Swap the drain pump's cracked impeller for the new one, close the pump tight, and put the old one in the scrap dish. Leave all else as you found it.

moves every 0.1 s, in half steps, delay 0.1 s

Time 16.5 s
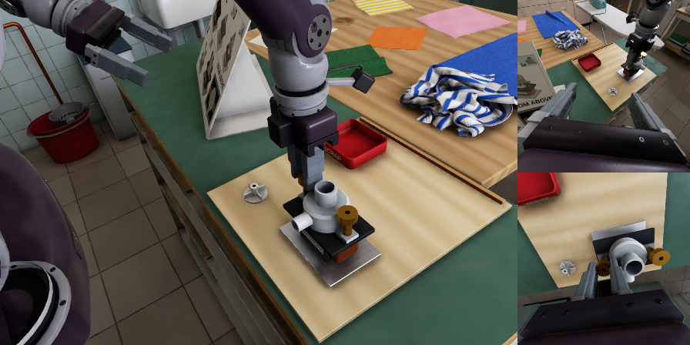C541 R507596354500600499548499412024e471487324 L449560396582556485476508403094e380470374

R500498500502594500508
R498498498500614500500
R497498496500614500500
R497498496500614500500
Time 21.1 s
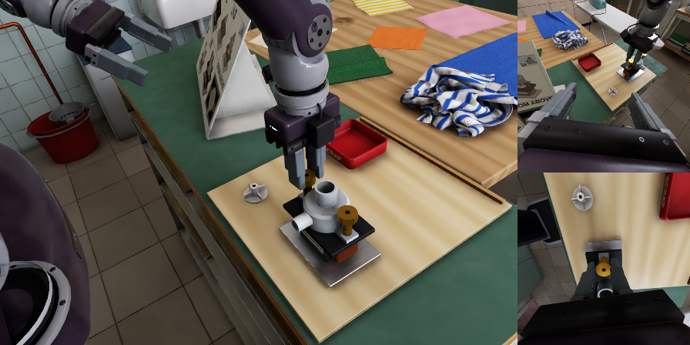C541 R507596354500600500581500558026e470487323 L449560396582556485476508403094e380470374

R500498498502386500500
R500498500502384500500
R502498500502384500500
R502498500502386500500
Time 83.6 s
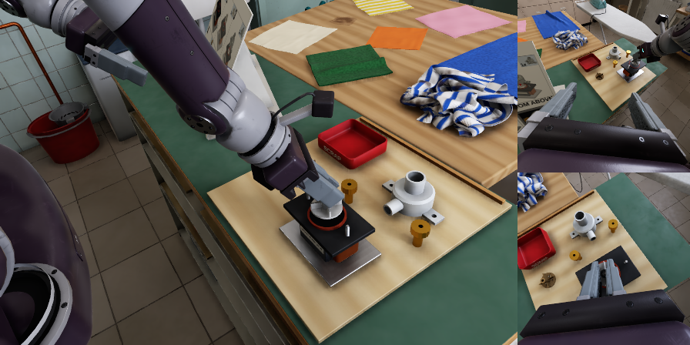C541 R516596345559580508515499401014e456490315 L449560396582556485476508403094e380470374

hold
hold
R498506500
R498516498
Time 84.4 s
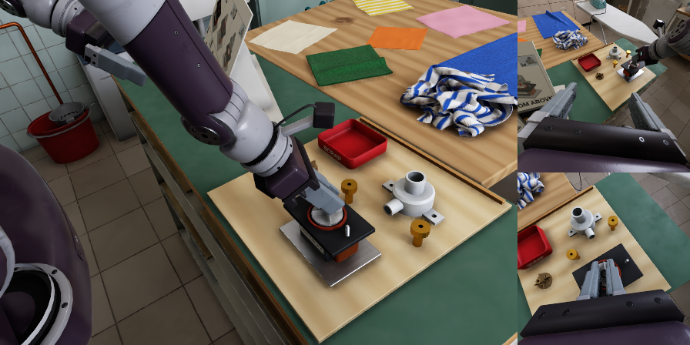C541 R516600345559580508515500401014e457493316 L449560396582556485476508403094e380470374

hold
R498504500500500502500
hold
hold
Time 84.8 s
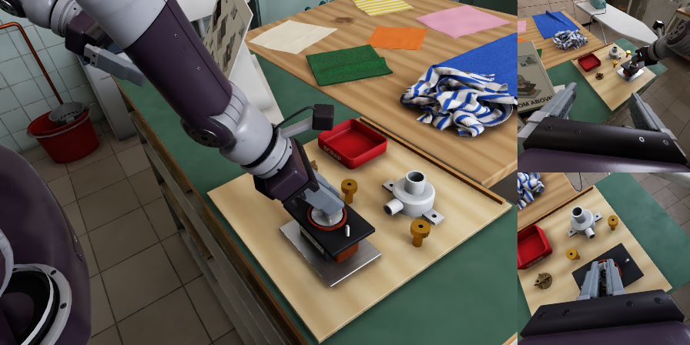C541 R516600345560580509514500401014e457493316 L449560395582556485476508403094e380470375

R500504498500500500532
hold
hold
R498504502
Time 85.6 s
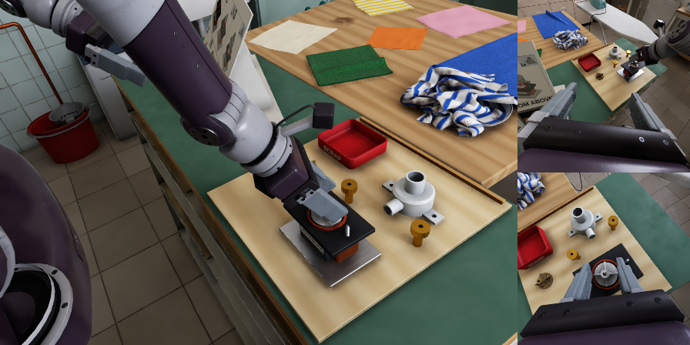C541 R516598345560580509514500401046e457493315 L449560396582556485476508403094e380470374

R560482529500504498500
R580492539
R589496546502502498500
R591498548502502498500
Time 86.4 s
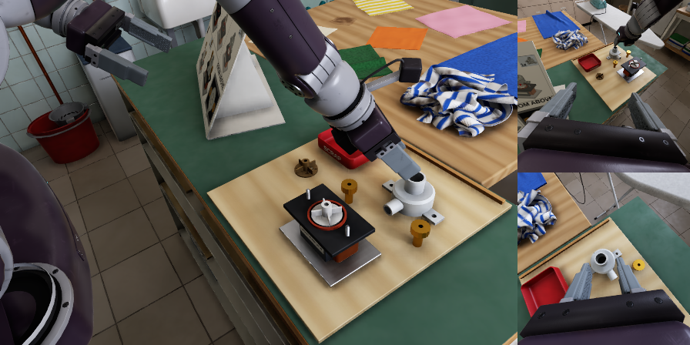C541 R547597360561579506510500400046e475498326 L449560396582556485477508403094e380469374

R511512506502500498500
R500508500
R498504498
hold
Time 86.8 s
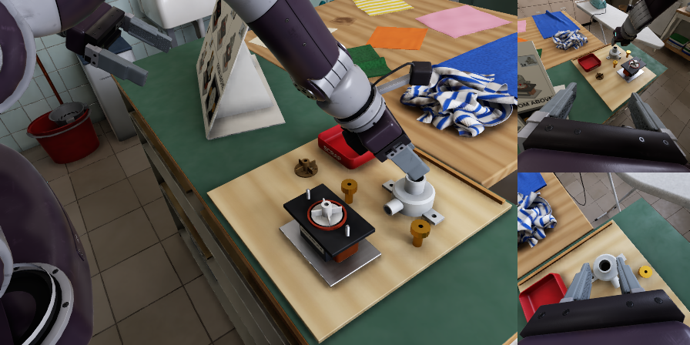C541 R550599361562578506510500400046e478502328 L449560396582556485476508403094e380469374

hold
hold
R516518501
R531536503
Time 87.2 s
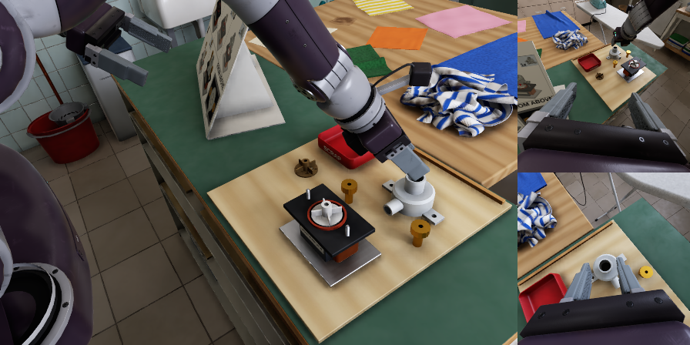C541 R550599362562578506510500400046e478502328 L449560396582556485476508403094e380469374

R525540502
R508532501
R500524498
R498518498
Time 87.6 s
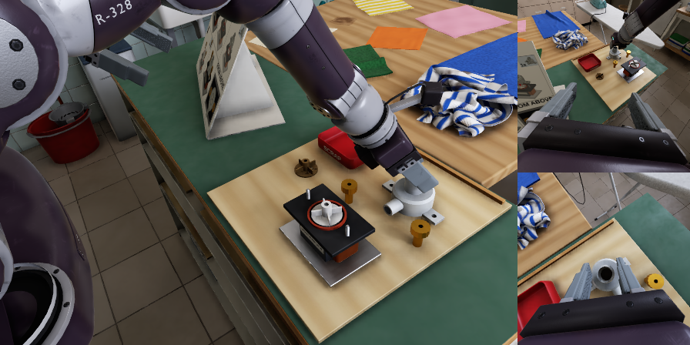C541 R555608362562578506510500400046e482509330 L449560396581556485476508403094e380469374

R498512498
R498506500
R498502500
hold
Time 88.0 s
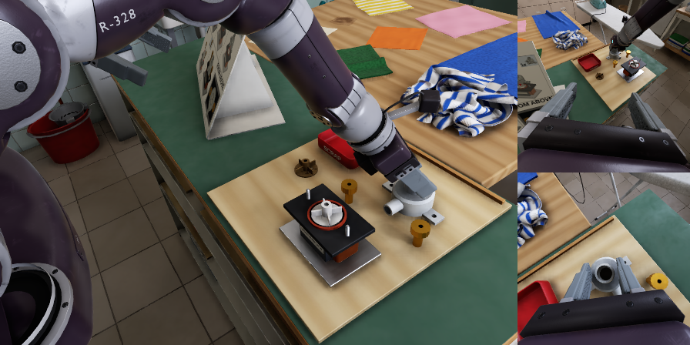C541 R554610362562578506510500400046e483512330 L449560396582556485476508403094e380469374

hold
R500498498
R500498498500500500460
R498498498500500500460
R498498498500500500460
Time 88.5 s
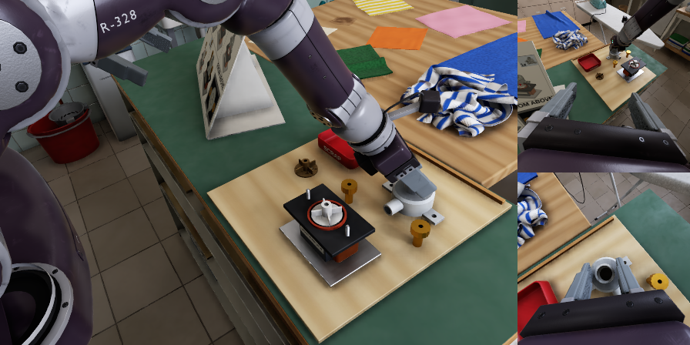C541 R554610362562578506510500400031e483512330 L449560396582556485476508403094e380469374

R498498498500500498490
R498496498500500500490
R498488498500500500490
R498472498
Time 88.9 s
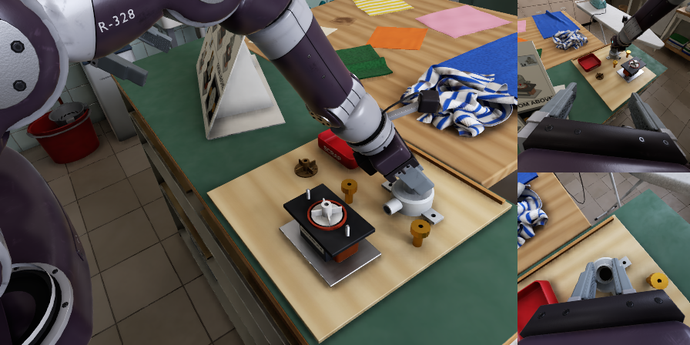C541 R554610362562578506510500400031e482512330 L449560396582556485476508403094e380469374

R489446494
R476422488
R451416476
R430424467
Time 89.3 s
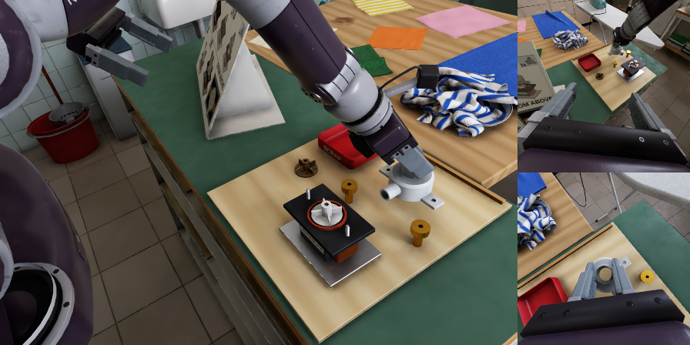C541 R551598361562578507510500400031e479503328 L449560396582556485476508403094e380469374

R414440460
R407456455
R403468451
R403476451
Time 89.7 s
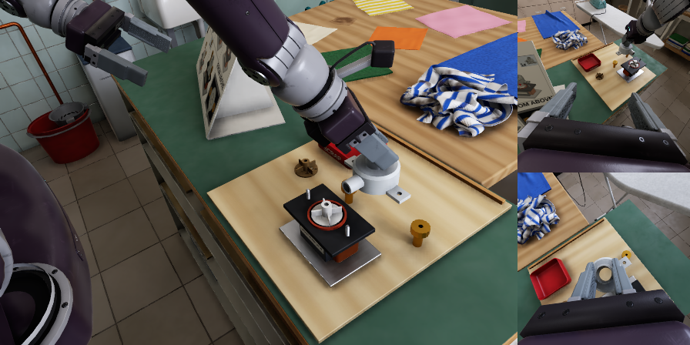C541 R533586353563578507510501401031e466489320 L449560396582556485476508403094e380470374

R412488456498502502500
R429498463
R458508479
R485514492
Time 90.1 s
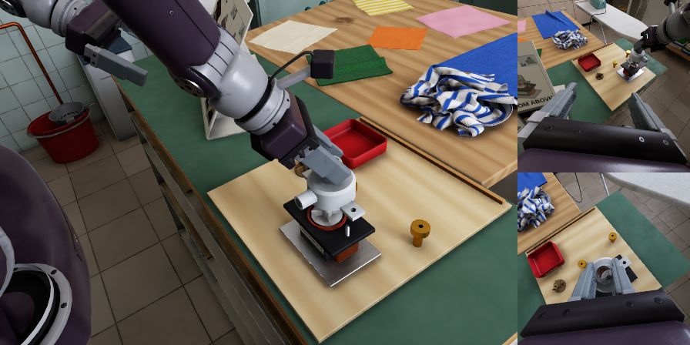C541 R518583345563578506509501400031e453482312 L449560396582556485476508403094e380470375

R498514498
R500508498
hold
hold
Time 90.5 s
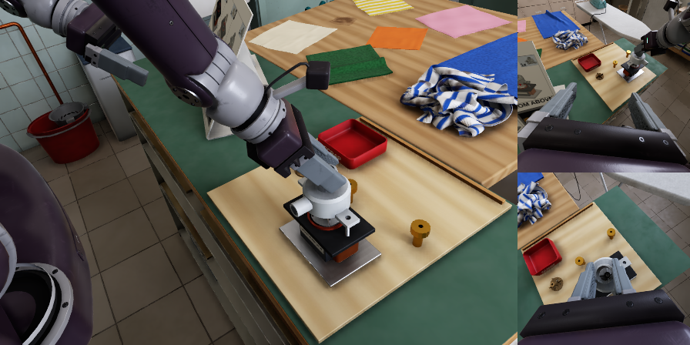C541 R516586345562578506509500400031e453484313 L449560396582556485476508403094e380470374

hold
hold
hold
R500504498500498500500
R499508496500494500500
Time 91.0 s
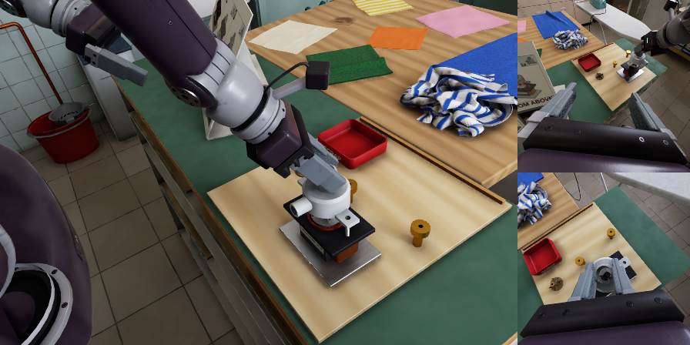C541 R516586345562578506509500400031e453484313 L449560396582556485476508403094e380470374

R499510496
R498510498
R498512500
R498512500
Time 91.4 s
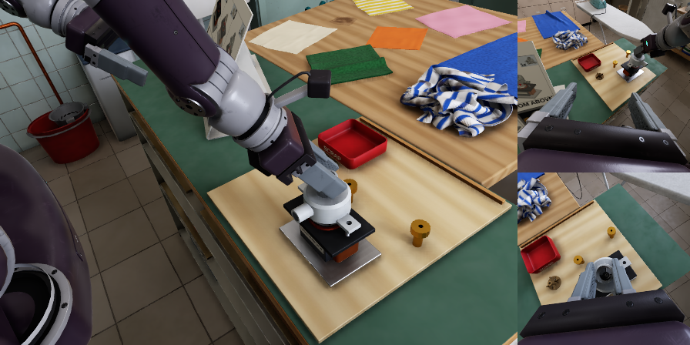C541 R516588344562578507512500401031e453485312 L449560396582556485476508403094e380470374

hold
hold
hold
R498508498
R498516498e510508512
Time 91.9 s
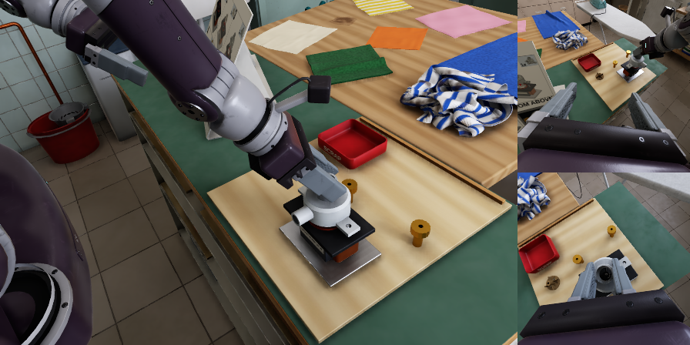C541 R516590344562578507512500401031e454487313 L449560396582556485476508403094e380470374

R500516498e510510511 Le500498500
R500512498
R498508498
R498504498
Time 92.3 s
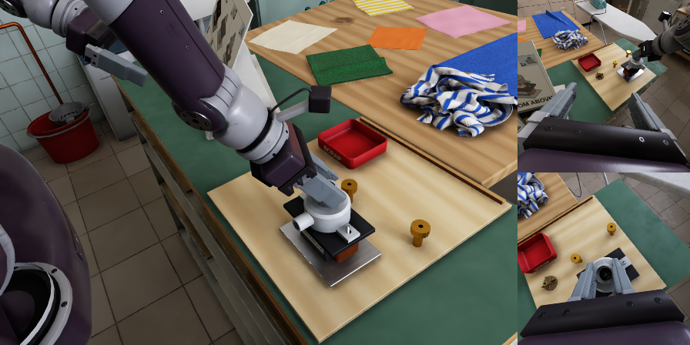C541 R516594344562578507512500401031e455489315 L449561396582556485476508403094e380469375

hold
hold
R500504498498500500511
hold
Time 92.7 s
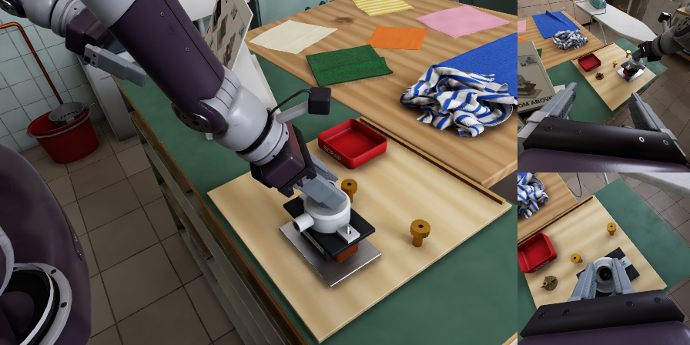C541 R516594344562578508512501401031e456489315 L449560396582556485476508403094e380469375

hold
hold
R498496498
R498488498
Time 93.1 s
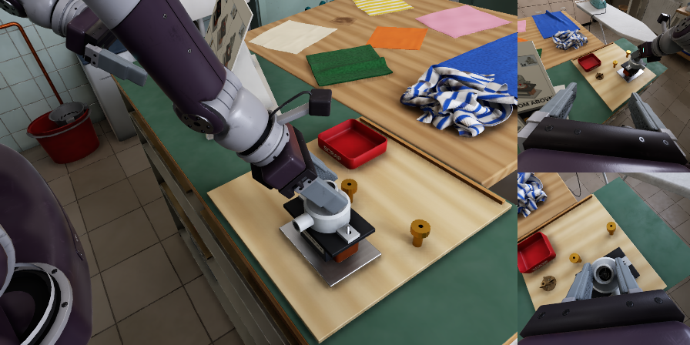C541 R516594344562578507512500401042e456489315 L449560396582556485476508403094e380469375

R498480498
R498468498
R500462502500502502500
R506468513502506514500
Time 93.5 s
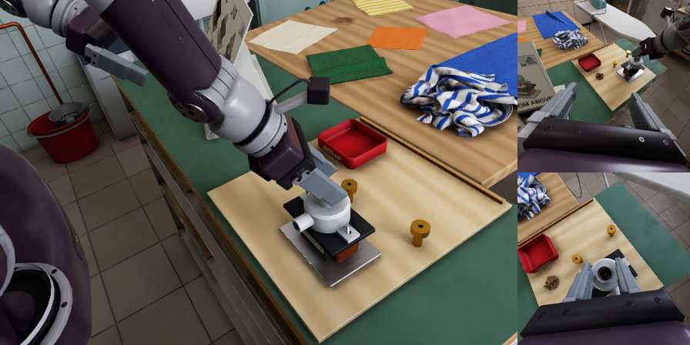C541 R516589344562578507512500401042e455486314 L449560396582556485476508403094e380469375

R513480528502508526500
R518492537503510532500
R521500539502512534500
R521506541502514534500
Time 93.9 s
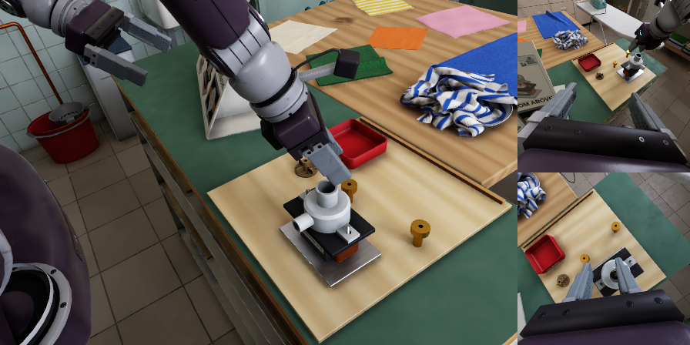C541 R518586349549587505506502400042e460480317 L449560396582556485477508403094e380469375

R519510541502514534500
R515516540502512534500
R513522538502512534500
R513536538502512534500
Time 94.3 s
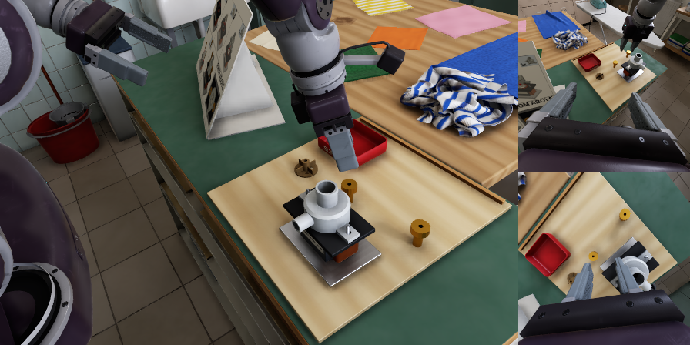C541 R523590358523597501494502400042e470484324 L449560396582556485477508403094e380469374

R513548538501512532500
R511558529500510524500
R507562515499506516500
R501546506
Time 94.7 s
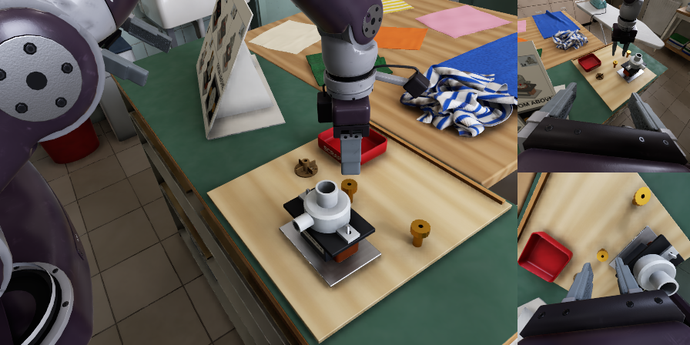C541 R525601365501600500486500401042e481498330 L449560396582556485477508403094e380469374

R498526500
R498512498502502498500
R498506498
hold
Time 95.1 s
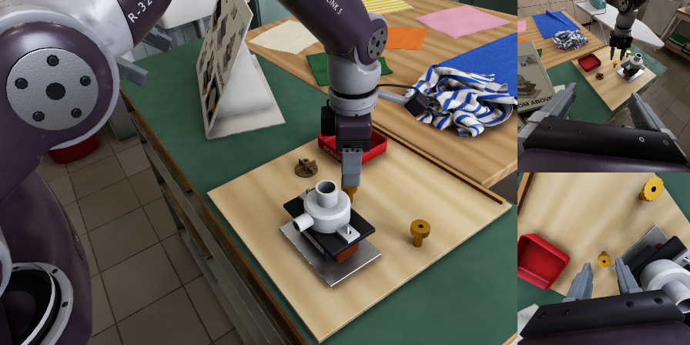C541 R525607366500600500485500401042e484504332 L449560396582556485476508403094e380469374

hold
hold
hold
R497512496500512500500
R497528496500520500500
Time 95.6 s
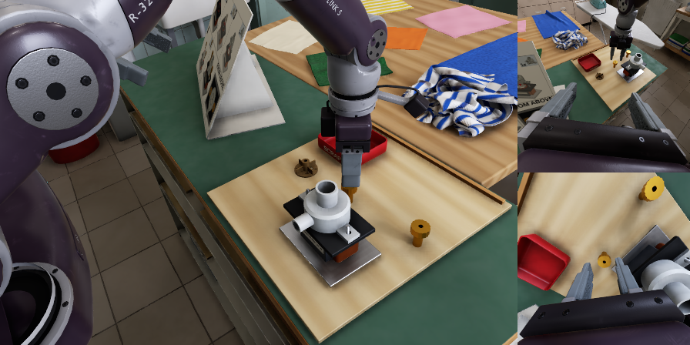C541 R525607366500600500485500401042e484504332 L449560396582556485476508403094e380469374

R497534496500516500500
R500528498
R498518498
R498508498
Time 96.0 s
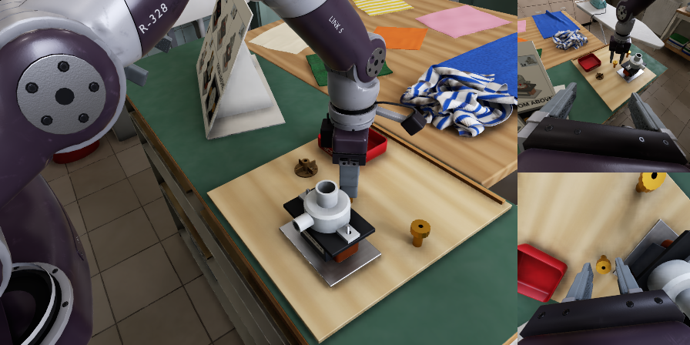C541 R525613366500600500475500403042e486508334 L449560396582556485476508403094e380469374

R498502500
hold
hold
R500498498
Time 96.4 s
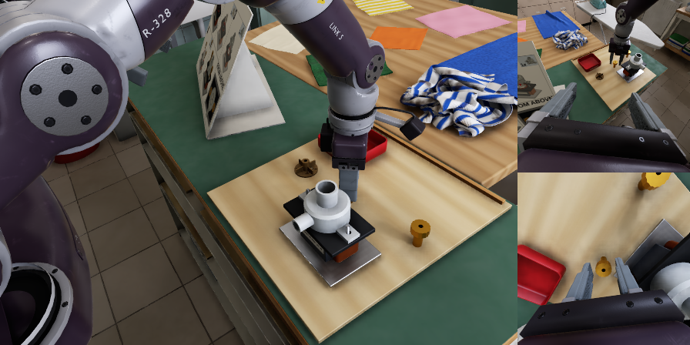C541 R525615366500600500475500403042e486509334 L449560396582556485476508403094e380469374

R500498498500500500460
R500498498500500500460
R498498498500500500463
hold
R498496498
R498486498
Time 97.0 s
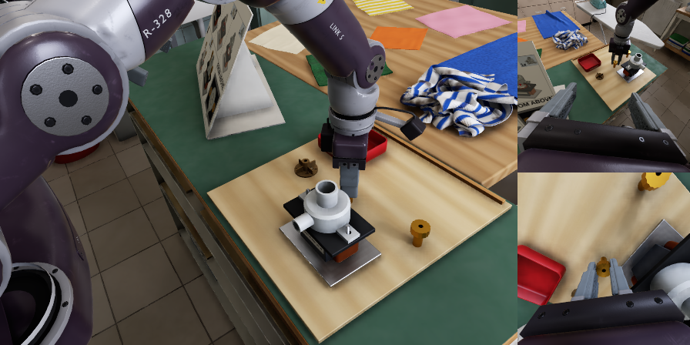C541 R525615366500600500475500403024e486509334 L449560396582556485476508403094e380469374

R500472498
R500446498500496500500
R497424492500490500500
R495410485500486500500
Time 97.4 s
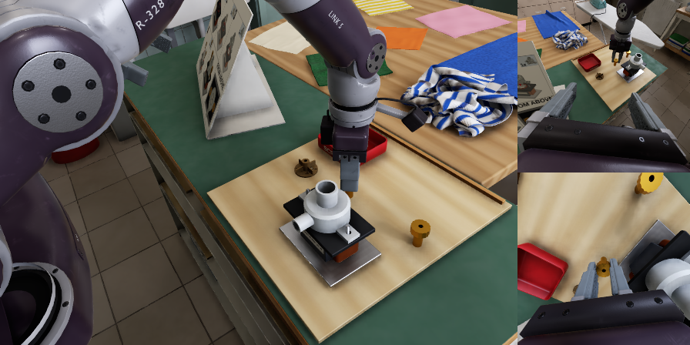C541 R525611365500600500475500403024e484505333 L449560396582556485476508403094e380469374

R494404475500484500500
R491406461500482502500
R489414445500478502500
R486430429498476502500
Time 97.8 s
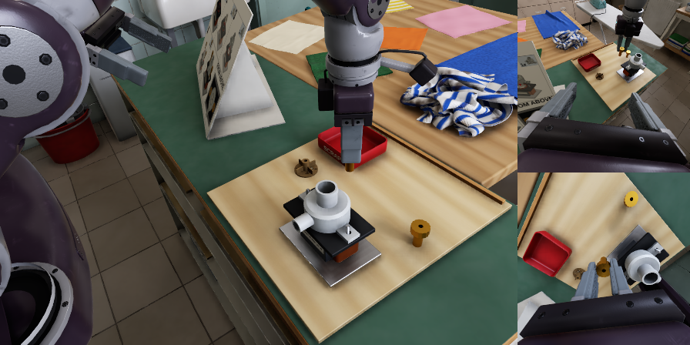C541 R525592362501600501486501401024e479492326 L449560396582556485476508403094e380469374

R484446417498474500500
R483470410498470500500
R483494410498468500500
R486520429498468500500
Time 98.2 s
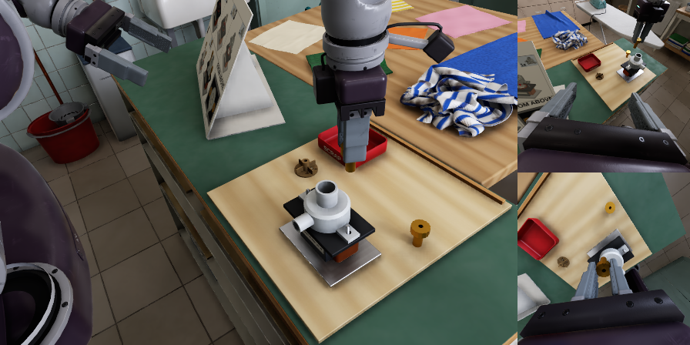C541 R522579347500600501504501400024e473481314 L449560396582556485476508403094e380469375

R488536453498470500500
R494532477500482500500
R497518492500494500500
R498508498
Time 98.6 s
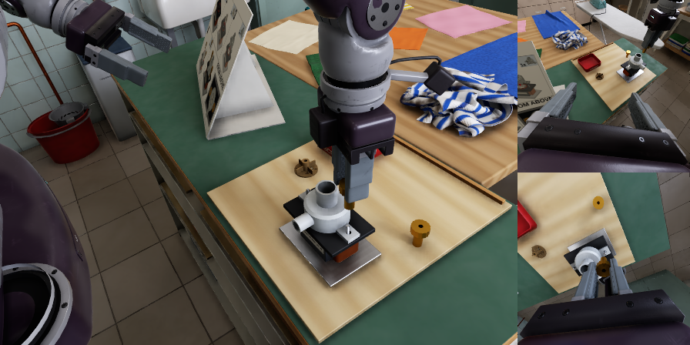C541 R520585334500600500526500403024e473481310 L449560396582556485476508403094e380469375

R498504498
hold
R498498498
hold
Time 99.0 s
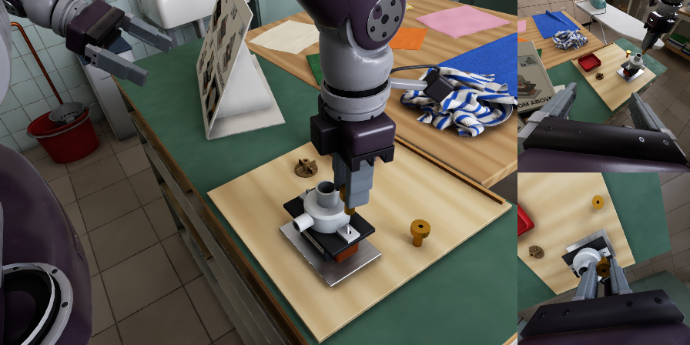C541 R519586334500600500526500403024e474481311 L449560396582556485476508403094e380469375

hold
R495506497
R493516495
R493522495
R498522498
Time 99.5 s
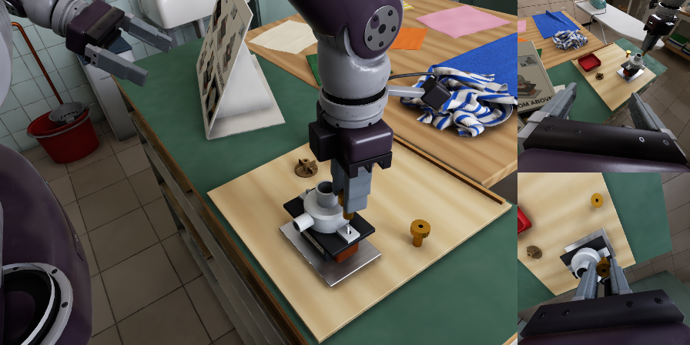C541 R519589333500600500526500403024e475482311 L449560396582556485476508403094e380469375

R498518498
R498514500
R498512498
R498510498
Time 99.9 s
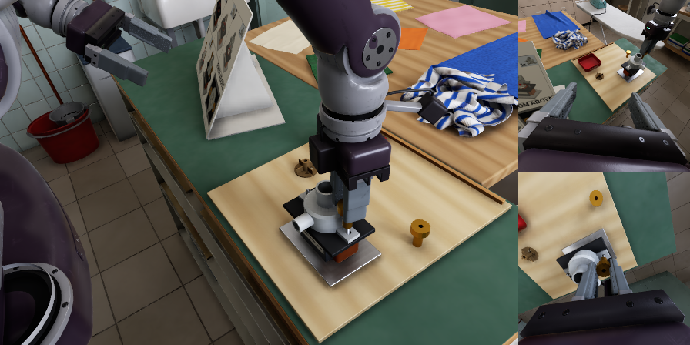C541 R519593333500600500526500403024e477484312 L449560396582556485476508403094e380469375

R498506498
hold
hold
hold
R498502500
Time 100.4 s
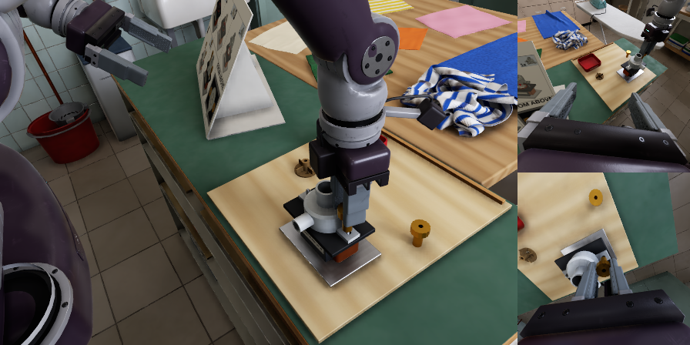C541 R519595333500600500526500403024e477485312 L449560396582556485476508403094e380469375

R498506498
R498508498
R498508498500508500500
R498504498500546500500
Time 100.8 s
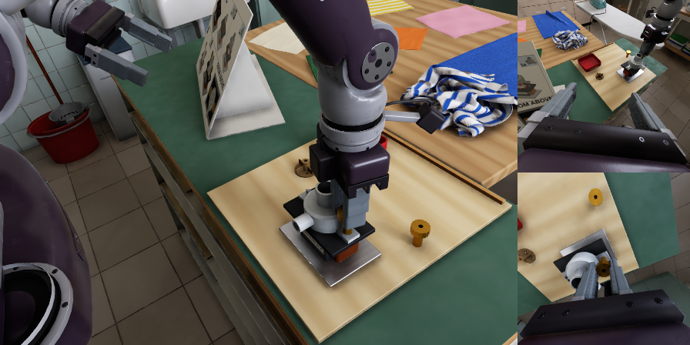C541 R519596333500600500525500403024e478485313 L449560396582556485476508403094e380469375

R498504498500588500500
R498504498500610500500
R498504498500616500500
R496504499500616500500
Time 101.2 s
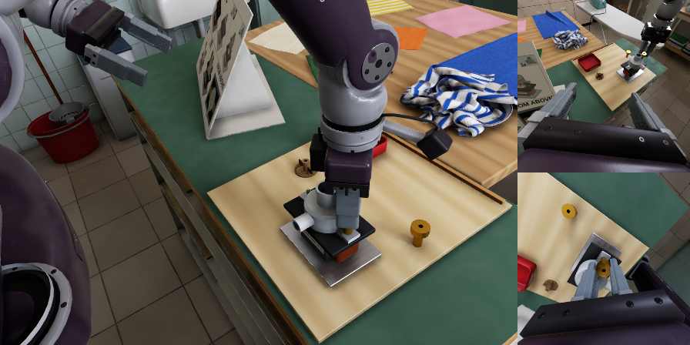C541 R519596333500600500464500407024e478486313 L449560396582556485476508403094e380469375

R496504499498614500500
R496504499498614500500e505500505
R496504499498616500500 Le498500500
R496504499498616500500
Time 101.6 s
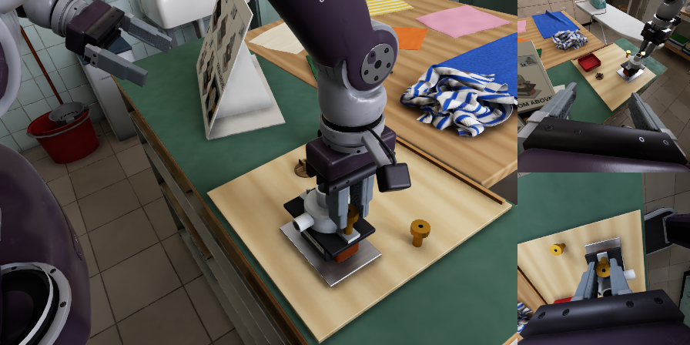C541 R519596333500600500407500464024e478485313 L449560395582556485476508403094e380469375

R496504499498616500500
R498504500500616502500e507502505
R498504500500614502500 Le500498500
R498504500498614500500
